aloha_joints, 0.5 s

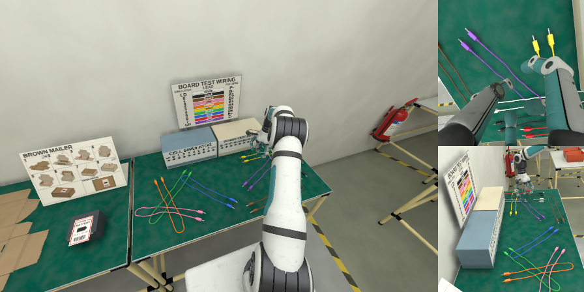R joints 31 57 62 8 70 40, 640 -305 998, -6 19 -98, 28 -94 -20, 21, tips 0 -1 147, 36 -12 146, 16 22 109, -16 22 108, -37 -12 147. Torso joints 780. Base. Camera 22 158 1732, 69 -24 -68, -32 -95 0
[0.534, 0.990, 1.084, 0.137, 1.220, 0.693, 0.13, 0.000, -0.001, 0.147, 0.036, -0.012, 0.146, 0.016, 0.022, 0.109, -0.016, 0.022, 0.108, -0.037, -0.012, 0.147, 0.780, 0.000, 0.000, 0.000]

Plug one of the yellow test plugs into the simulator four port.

[0.515, 1.071, 0.964, 0.228, 1.193, 1.116, 0.13, 0.000, -0.001, 0.147, 0.036, -0.012, 0.146, 0.016, 0.022, 0.109, -0.016, 0.022, 0.108, -0.037, -0.012, 0.147, 0.780, 0.000, 0.000, 0.000]
